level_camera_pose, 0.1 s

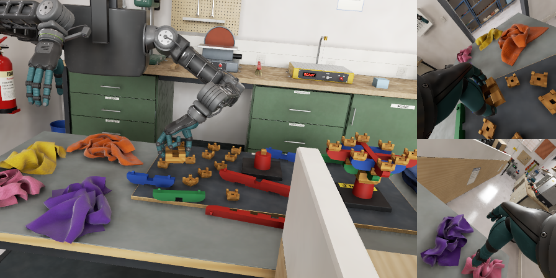R -391 244 928, 0 100 0, 2 0 -100, 96, tips 15 -12 123, 21 106 124, 4 106 125, -13 107 122. L -76 453 1104, 0 100 0, 99 0 12, 60, tips 15 -10 124, 23 -85 126, 6 -85 125, -10 -41 58. Base. Camera 549, 2 34 94, 100 -7 0
R402561482500600500502500400096t500500500i500500500m500500500r500500500 L481613526500600500599500512060t500500500i500500500m500500500r500500500 B500500500

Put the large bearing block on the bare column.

L490609529499600500596501529045t500490499i499506500m500505499r500499498
